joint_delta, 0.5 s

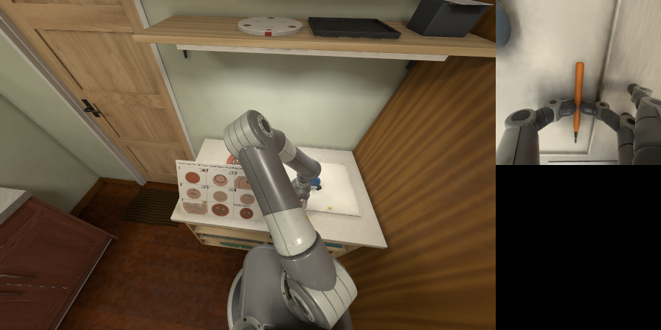R joints -41 54 -54 126 57 52 102, 458 -46 874, -5 0 -100, -100 -1 5, 4, tips 0 -15 158, 30 95 176, 0 12 160, -30 95 176. Torso joints 839. Base. Camera 16 164 1703, 63 6 -77, 10 -100 0

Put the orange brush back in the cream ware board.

R500499500501502499498516t500493500i500515492m500509500r500515491
